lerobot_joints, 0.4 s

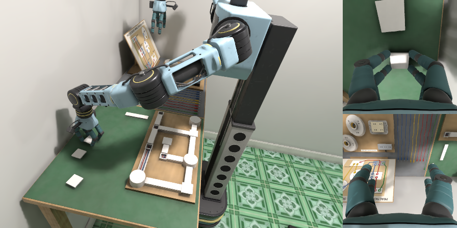R joints -17 128 26 121 -56 75 131, 390 -265 361, 0 0 -100, 0 100 0, 112, tips 19 -66 131, 19 66 131, -19 66 131, -19 -66 131. L joints 61 34 -84 54 -104 67 8, 553 291 20, 0 1 -100, 97 -25 0, 35, tips 19 25 131, 19 -26 131, -19 -26 131, -19 25 131. Torso joints 812. Base. Camera 183 839 658, 5 -79 -62, -98 -15 10
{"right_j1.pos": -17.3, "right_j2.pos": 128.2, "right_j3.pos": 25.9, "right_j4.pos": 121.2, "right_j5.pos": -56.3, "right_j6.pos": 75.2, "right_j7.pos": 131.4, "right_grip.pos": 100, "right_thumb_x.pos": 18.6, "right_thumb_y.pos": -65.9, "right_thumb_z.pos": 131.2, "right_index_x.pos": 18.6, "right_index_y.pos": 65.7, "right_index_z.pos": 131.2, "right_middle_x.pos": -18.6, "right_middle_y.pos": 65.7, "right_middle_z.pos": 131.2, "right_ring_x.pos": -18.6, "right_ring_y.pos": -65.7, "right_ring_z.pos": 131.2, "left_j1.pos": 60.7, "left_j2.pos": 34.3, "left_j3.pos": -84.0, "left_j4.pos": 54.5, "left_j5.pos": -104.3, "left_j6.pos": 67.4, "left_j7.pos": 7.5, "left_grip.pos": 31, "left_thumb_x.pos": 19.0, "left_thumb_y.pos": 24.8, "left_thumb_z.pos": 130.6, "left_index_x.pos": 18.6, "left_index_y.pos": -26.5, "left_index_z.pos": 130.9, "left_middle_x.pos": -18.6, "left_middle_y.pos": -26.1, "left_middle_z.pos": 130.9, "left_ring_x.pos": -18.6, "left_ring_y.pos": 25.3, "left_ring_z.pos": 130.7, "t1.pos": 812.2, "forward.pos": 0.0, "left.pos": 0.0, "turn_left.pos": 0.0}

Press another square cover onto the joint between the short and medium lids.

{"right_j1.pos": -17.2, "right_j2.pos": 128.2, "right_j3.pos": 25.9, "right_j4.pos": 121.3, "right_j5.pos": -56.3, "right_j6.pos": 75.2, "right_j7.pos": 131.4, "right_grip.pos": 100, "right_thumb_x.pos": 18.6, "right_thumb_y.pos": -65.8, "right_thumb_z.pos": 131.2, "right_index_x.pos": 18.6, "right_index_y.pos": 65.7, "right_index_z.pos": 131.2, "right_middle_x.pos": -18.6, "right_middle_y.pos": 65.7, "right_middle_z.pos": 131.2, "right_ring_x.pos": -18.6, "right_ring_y.pos": -65.7, "right_ring_z.pos": 131.2, "left_j1.pos": 62.3, "left_j2.pos": 37.0, "left_j3.pos": -83.8, "left_j4.pos": 59.7, "left_j5.pos": -104.4, "left_j6.pos": 69.8, "left_j7.pos": 10.0, "left_grip.pos": 18, "left_thumb_x.pos": 19.0, "left_thumb_y.pos": 16.3, "left_thumb_z.pos": 128.3, "left_index_x.pos": 18.6, "left_index_y.pos": -12.1, "left_index_z.pos": 127.0, "left_middle_x.pos": -18.6, "left_middle_y.pos": -12.0, "left_middle_z.pos": 127.1, "left_ring_x.pos": -18.6, "left_ring_y.pos": 11.7, "left_ring_z.pos": 126.9, "t1.pos": 812.3, "forward.pos": -0.1, "left.pos": 0.1, "turn_left.pos": 0.0}
